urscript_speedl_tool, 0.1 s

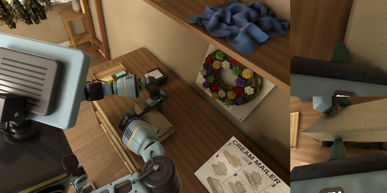R -3 814 495, 26 77 58, 76 21 -61, 0. L 122 886 588, 34 90 -26, -79 12 -60, 0. Base. Camera 946, 2 78 62, 100 -3 0

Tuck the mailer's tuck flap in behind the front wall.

speedl(in_tool([-0.008, -0.003, 0.001, 0.00, 0.00, 0.00]), a=5) # right
rq_move(253) # right
speedl(in_tool([-0.004, -0.003, 0.001, 0.00, 0.00, 0.00]), a=5) # left
rq_move(251) # left
set_base([0.000, 0.000, 0.00])
